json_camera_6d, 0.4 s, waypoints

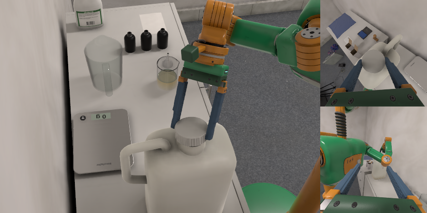R 300 -369 1033, -22 78 -58, -97 -21 10, 80. L 65 44 799, -20 96 22, -87 -27 40, 65. Camera 965, 2 -65 -76
{"right": {"position": [0.300, -0.369, 1.033], "rotation": [0.043, -0.591, -0.805, -0.974, -0.206, 0.099], "gripper": 0.080}, "left": {"position": [0.065, 0.044, 0.799], "rotation": [-0.446, 0.114, -0.888, -0.873, -0.273, 0.404], "gripper": 0.065}}

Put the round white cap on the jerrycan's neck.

{"right": {"position": [0.301, -0.370, 1.034], "rotation": [0.045, -0.591, -0.805, -0.973, -0.207, 0.098], "gripper": 0.080}, "left": {"position": [0.066, 0.047, 0.798], "rotation": [-0.426, 0.118, -0.897, -0.879, -0.287, 0.380], "gripper": 0.055}}
